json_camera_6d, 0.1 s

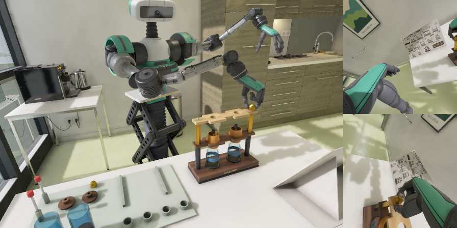R 339 -35 802, 5 92 38, 93 10 -36, 10, tips 13 29 125, 19 64 125, 7 45 69, -10 41 62, -22 41 56. L 526 -347 1042, 5 92 38, -61 -28 74, 96, tips 15 12 123, 21 -106 124, 4 -106 125, -13 -107 122, -28 -104 102. Base. Camera 1309, -5 -92 -38
{"right": {"position": [0.339, -0.035, 0.802], "rotation": [0.372, -0.371, 0.851, 0.927, 0.102, -0.361], "gripper": 0.010, "thumb": [0.013, 0.029, 0.125], "index": [0.019, 0.064, 0.125], "middle": [0.007, 0.045, 0.069], "ring": [-0.010, 0.041, 0.062], "little": [-0.022, 0.041, 0.056]}, "left": {"position": [0.526, -0.347, 1.042], "rotation": [-0.791, 0.272, -0.548, -0.610, -0.275, 0.743], "gripper": 0.096, "thumb": [0.015, 0.012, 0.123], "index": [0.021, -0.106, 0.124], "middle": [0.004, -0.106, 0.125], "ring": [-0.013, -0.107, 0.122], "little": [-0.028, -0.104, 0.102]}, "base": [0.000, 0.000, 0.000]}

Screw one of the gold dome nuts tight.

{"right": {"position": [0.339, -0.036, 0.802], "rotation": [0.373, -0.370, 0.851, 0.927, 0.104, -0.361], "gripper": 0.000, "thumb": [0.021, 0.049, 0.118], "index": [0.018, 0.046, 0.119], "middle": [0.007, 0.045, 0.068], "ring": [-0.010, 0.041, 0.062], "little": [-0.021, 0.041, 0.055]}, "left": {"position": [0.525, -0.348, 1.043], "rotation": [-0.791, 0.272, -0.548, -0.610, -0.275, 0.743], "gripper": 0.096, "thumb": [0.015, 0.012, 0.123], "index": [0.021, -0.106, 0.124], "middle": [0.004, -0.106, 0.125], "ring": [-0.013, -0.107, 0.122], "little": [-0.028, -0.104, 0.102]}, "base": [0.000, 0.000, 0.000]}
